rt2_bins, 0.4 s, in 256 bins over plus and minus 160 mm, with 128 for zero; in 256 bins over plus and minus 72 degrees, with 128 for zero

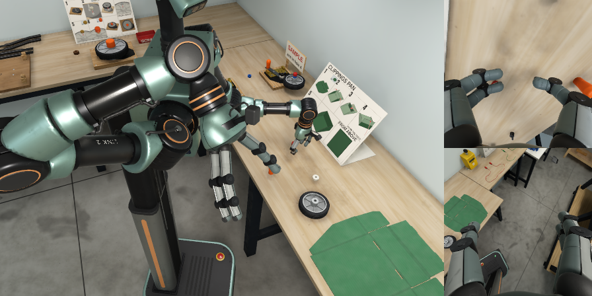R 277 -415 1569, 52 -44 -73, -47 -86 19, 126, tips 0 -75 146, 12 74 147, -12 74 147. L 482 334 925, 1 4 -100, -59 -81 -4, 44, tips 0 31 129, 12 -30 131, -12 -30 131. Base. Camera 269 -781 2032, -9 70 -71, 99 12 0

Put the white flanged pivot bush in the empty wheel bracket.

0 128 128 128 128 128 128 0 128 128 128 128 128 128 128 128 128 173 64 121 125 128 175 166 128 128 128 128 128 128 128 128 128 128 128 128
